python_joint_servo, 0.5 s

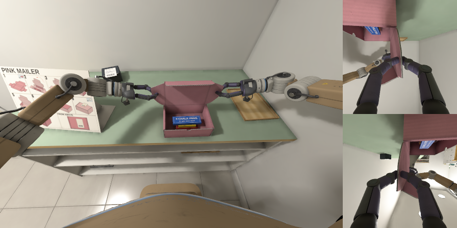R joints 93 51 -125 68 14 56 -7, 526 -243 164, 22 91 -34, -97 23 0, 0, tips 0 -7 145, 0 6 146. L joints 61 32 -52 78 -50 18 -42, 523 60 164, 23 -91 -34, 97 25 0, 0, tips 0 6 145, 0 -7 146. Torso joints 461. Base. Head -2 51. Camera 102 -3 524, 63 -2 -78, -3 -100 0
right.servo_j([1.625, 0.885, -2.174, 1.192, 0.249, 0.982, -0.130])
right.gripper.move(0.000)
right.move_thumb(0.000, -0.007, 0.145)
right.move_index(0.000, 0.006, 0.146)
left.servo_j([1.062, 0.560, -0.913, 1.357, -0.871, 0.309, -0.727])
left.gripper.move(0.000)
left.move_thumb(0.000, 0.006, 0.145)
left.move_index(0.000, -0.007, 0.146)
torso.move(0.461)
base.move(0.000, 0.000, 0.000)
head.move(-0.031, 0.886)

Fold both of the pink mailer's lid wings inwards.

right.servo_j([1.682, 1.074, -2.159, 1.582, 0.131, 0.564, -0.195])
right.move_thumb(0.000, 0.013, 0.133)
right.move_index(0.000, -0.025, 0.125)
left.servo_j([0.791, 0.552, -0.645, 1.697, -0.852, -0.113, -0.608])
left.move_thumb(0.000, -0.015, 0.132)
left.move_index(0.000, 0.023, 0.126)
